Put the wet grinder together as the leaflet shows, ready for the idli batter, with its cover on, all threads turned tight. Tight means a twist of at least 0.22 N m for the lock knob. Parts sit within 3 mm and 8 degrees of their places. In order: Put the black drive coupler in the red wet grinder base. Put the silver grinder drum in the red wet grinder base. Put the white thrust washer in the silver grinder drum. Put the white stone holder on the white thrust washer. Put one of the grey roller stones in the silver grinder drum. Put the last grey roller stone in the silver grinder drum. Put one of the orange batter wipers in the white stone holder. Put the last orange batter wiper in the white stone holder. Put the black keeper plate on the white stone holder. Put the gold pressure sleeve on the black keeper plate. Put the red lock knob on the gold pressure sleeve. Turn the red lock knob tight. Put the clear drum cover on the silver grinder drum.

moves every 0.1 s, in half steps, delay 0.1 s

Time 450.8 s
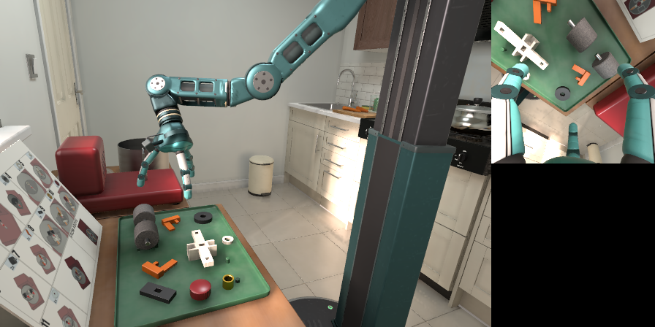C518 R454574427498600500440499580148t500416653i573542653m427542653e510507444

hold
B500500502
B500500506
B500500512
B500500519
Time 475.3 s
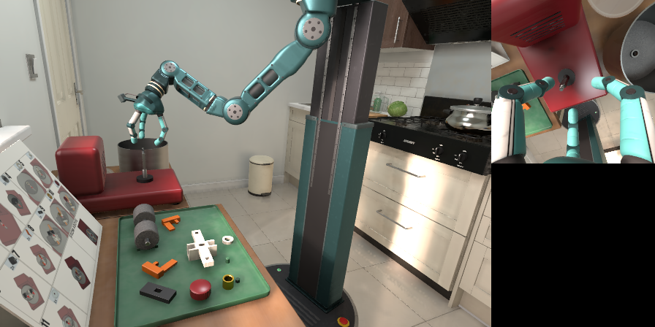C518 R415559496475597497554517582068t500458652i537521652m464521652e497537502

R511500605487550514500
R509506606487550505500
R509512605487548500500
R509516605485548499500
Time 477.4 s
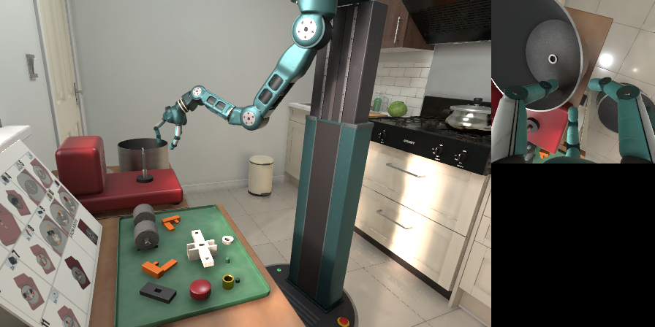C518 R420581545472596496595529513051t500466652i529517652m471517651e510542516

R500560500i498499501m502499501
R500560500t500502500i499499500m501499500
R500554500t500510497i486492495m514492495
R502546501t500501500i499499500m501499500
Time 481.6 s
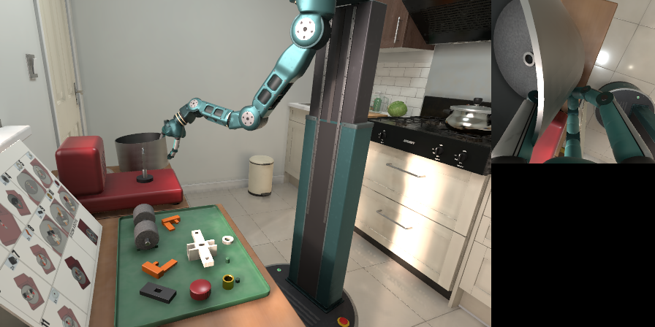C518 R420588545476597497596524513000t500489653i505503651m495503651e509542516

R510412483
R513406473498494514500
R513406464498492513500
R518412458500490513500
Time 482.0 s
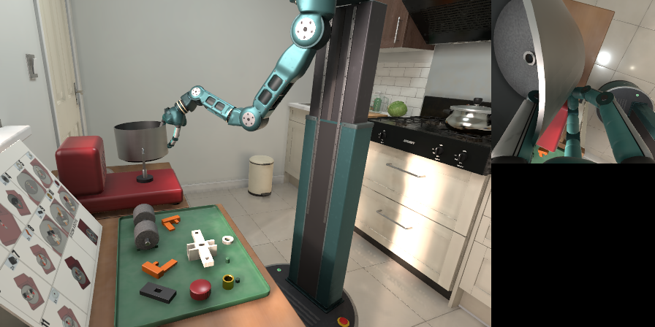C518 R422574541475597495595526515000t500489653i506503651m495503651e509542515

R520418450499490515500
R523426442498488514500
R526432437497486512500
R529438432498484513500
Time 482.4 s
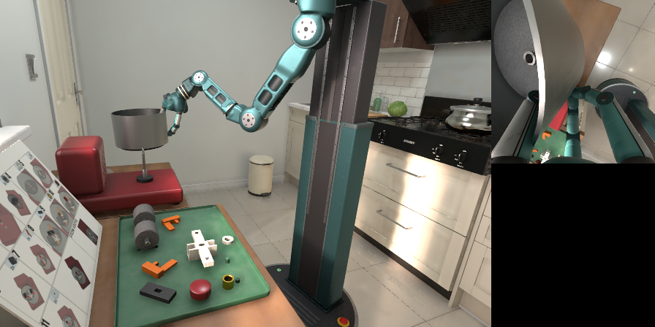C518 R426561530474596494594526522000t500489653i506503651m495503651e509543513

R529446427498482514500
R530452424496482513500
R531460422497482512500
R532468424496480513500
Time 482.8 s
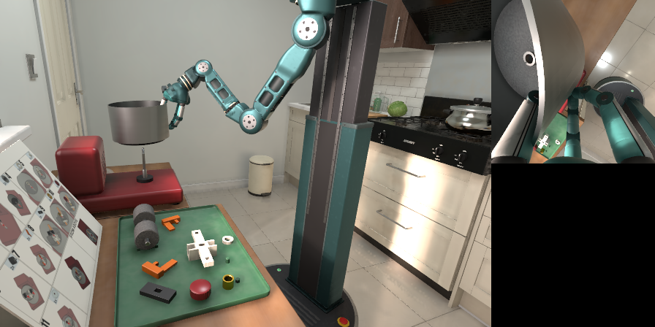C518 R431552515475596491590527534000t500489653i506503651m495503651e509544508

R531476426496480513500
R528488438494482513500
R522498451495486511500
R515506469495492511500
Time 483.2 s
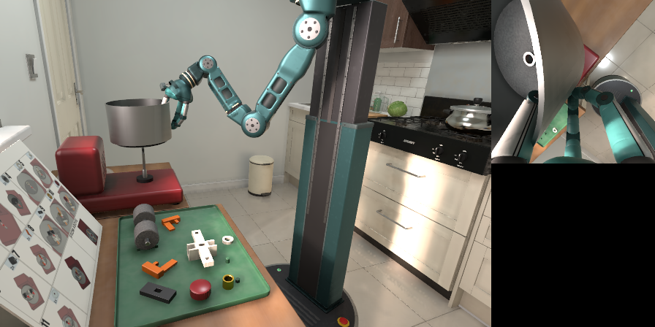C518 R436551501476596487585527545000t500489653i505503651m494503651e512546503

R509506486
R505498498494498513500
hold
hold
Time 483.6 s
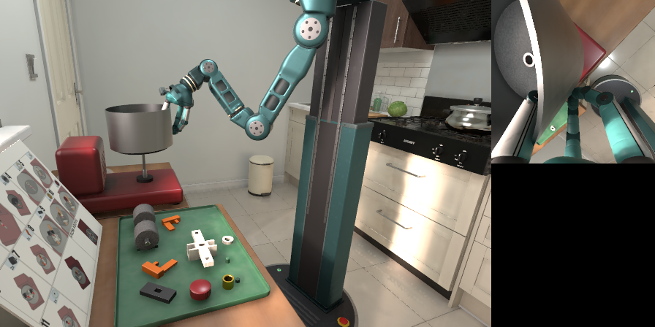C518 R437554498476596487583527548000t500489653i505503651m495503651e514547502

R504486500493502514500
R503486499490500515500
hold
R504488502493500514500
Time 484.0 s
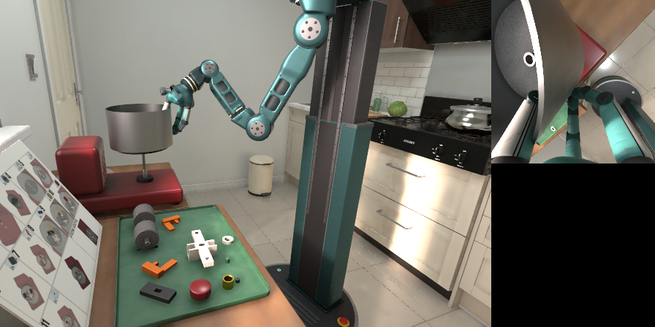C518 R437553498475596485583529548000t500489653i505503651m495503651e515548502

hold
hold
R504486500492500512500
hold
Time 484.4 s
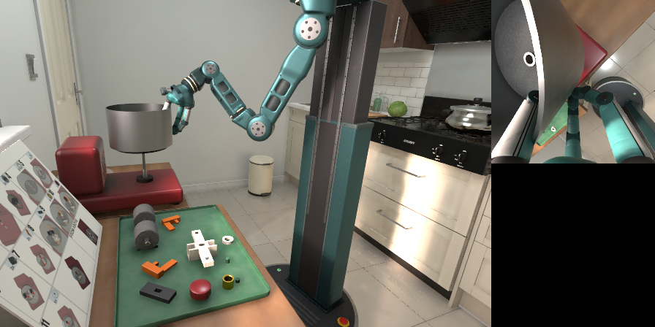C518 R437554498474595486583530547000t500489653i505503651m495503651e515548502

R504492502
R504500502493500514500
R506512501
R506520501
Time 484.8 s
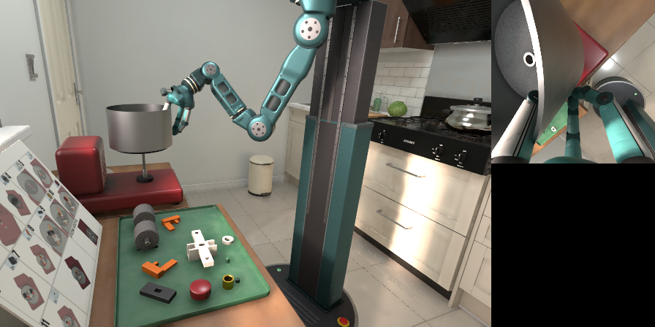C518 R437555498473595484582532547000t500489653i505503651m495503651e518549502

R504526500
R503528499
R502528501
R504528502
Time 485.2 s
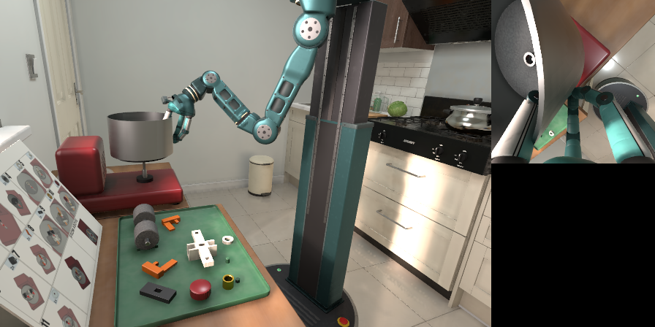C518 R437564498472595484582532547000t500489653i505503651m495503651e522551501

R504532500
R501536498
R500528500
R504526500
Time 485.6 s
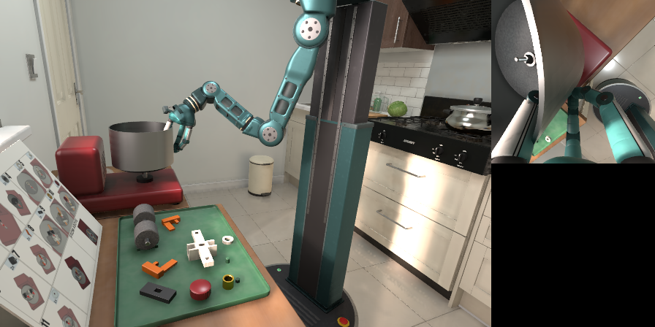C518 R437572498473595484582532547000t500489653i505503651m495503651e526552500

R504526500
R504526500
R502524501
R502520501
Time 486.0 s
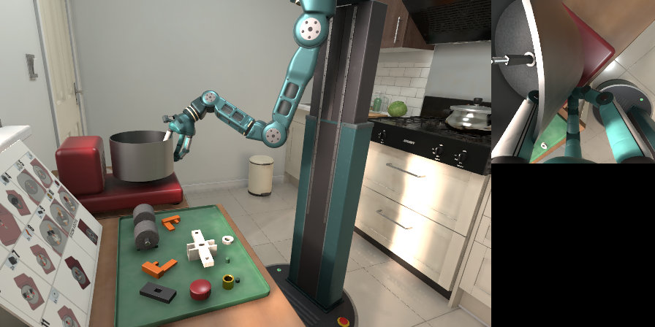C518 R438580498472595484582532547000t500489653i505503651m495503651e529553499

R502506501
hold
R504488500
hold
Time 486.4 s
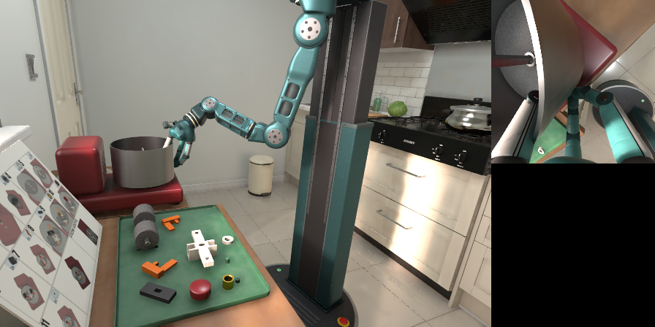C518 R438584498472595484582532547000t500489653i505503651m495503651e530553499

hold
hold
hold
R504484500
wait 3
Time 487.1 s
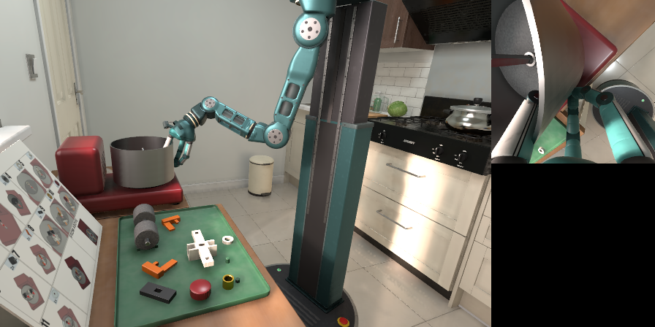C518 R438584498472595484582532547000t500489653i505503651m495503651e530553499

R503494499499500502500t500517490i481489486m519489486
Rt500503499i496498498m504498498
Rt500499500i501500500m499500500
Rt500498500i501501500m499501500
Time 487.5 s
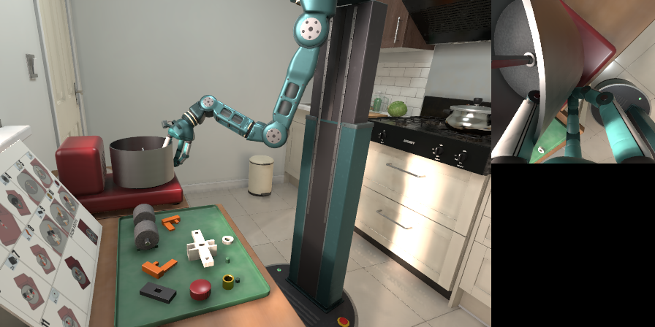C518 R437583498474595485583530547001t500488653i506504652m494504652e529553499

Rt500498499i501501499m499501499
Rt500498499i502501499m498501499
Rt500493499i507504500m493504500
Rt500488500i512507501m488507501
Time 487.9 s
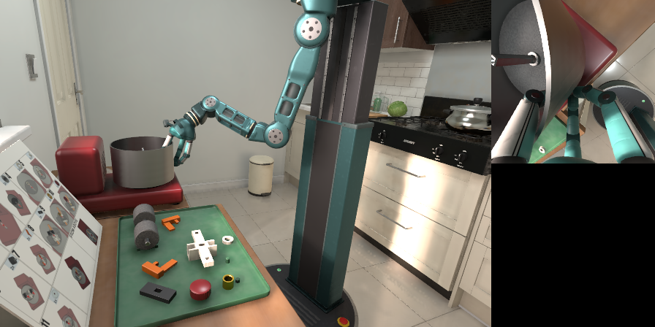C518 R438583497472595484582533547006t500485652i508505651m492505651e530553499

Rt500487500i515508501m485508501
Rt500492500
hold
hold
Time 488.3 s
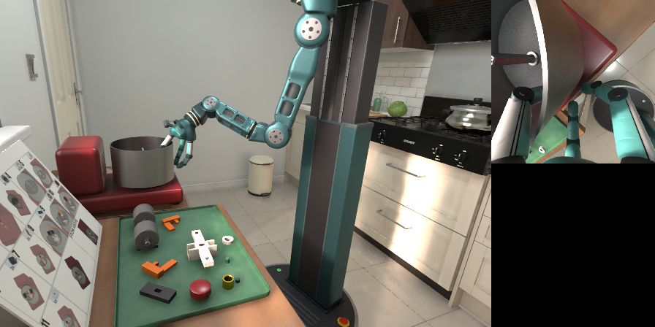C518 R438583497472595484582533547038t500472652i523513652m477513652e530553499

hold
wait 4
R500498500
R500490500
R500474500
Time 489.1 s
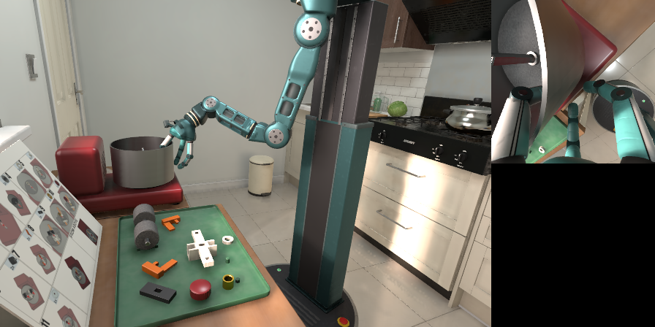C518 R438583497472595484582532547039t500472652i524514652m476514652e530553499

R500452500
R500428500
R500412500
R500406500
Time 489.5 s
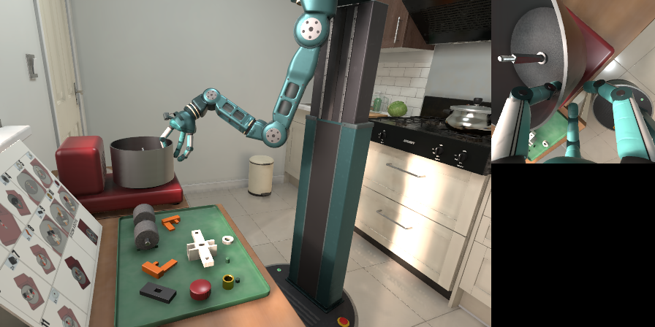C518 R438571497471594484582533547039t500472652i524514652m476514652e525552500

R503414493503494499500
R517430475505482503500
R532458451510468507500
R548492428513456511500
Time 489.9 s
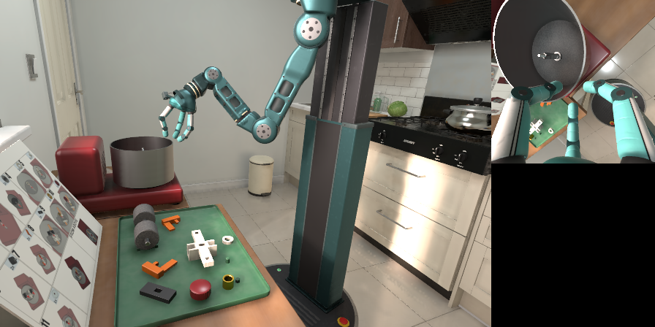C518 R440555494471594484577533554039t500472652i524514652m476514652e519550500

R557520414514448513500
R561534410512446512500
R560538412513446511500
R558540412512446508500
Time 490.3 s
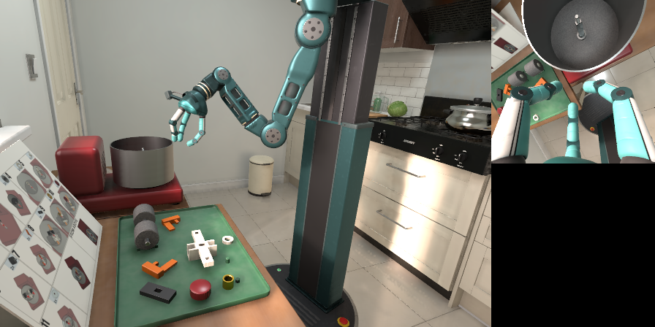C518 R452559477469593483549531581039t500472652i524514652m476514652e531553495

R557542414511446505500
R557544414511446505500
R557544414511444505500
R557546414510444507500
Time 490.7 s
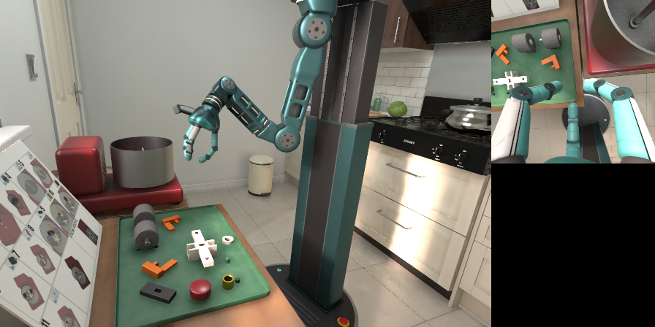C518 R464568458471594480512525596039t500472652i524514652m476514652e538555492

R556548416508444506500
R556548416508444506500
R556550416511444505500
R553552417515444501500
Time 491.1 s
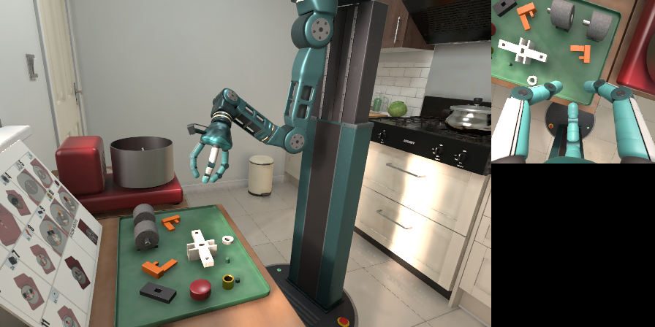C518 R476578440475594476472516594039t500472652i524514652m476514652e541555490

R551552418520446494500
R547552421526448488500
R543550430528452483500
R533544445529460481500
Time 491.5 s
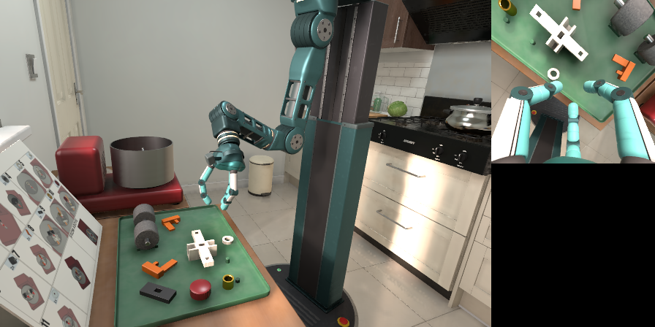C518 R487589424488598485438504578039t500472652i524514652m476514652e533553481

R524536460526472484500
R514528476516484490500
R508520488507492495500
R504510497502498496500
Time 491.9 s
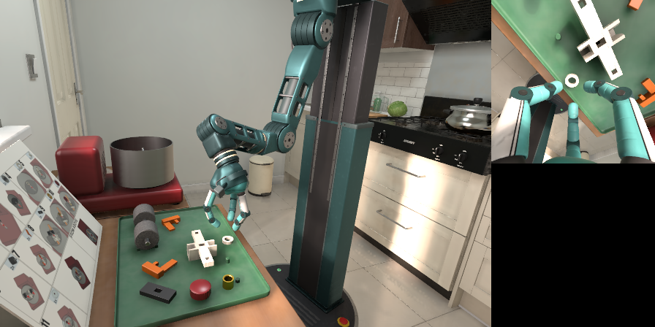C518 R492597417499600500425499566039t500472652i524514652m476514652e527550473

hold
hold
hold
hold
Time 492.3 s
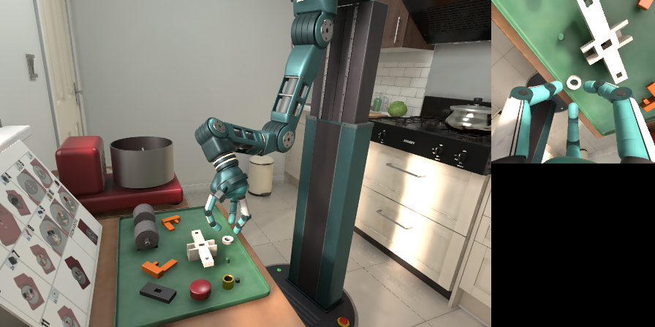C518 R492597416500600500425500566039t500472652i524514652m476514652e527550473

hold
R497502501
R496504500
hold
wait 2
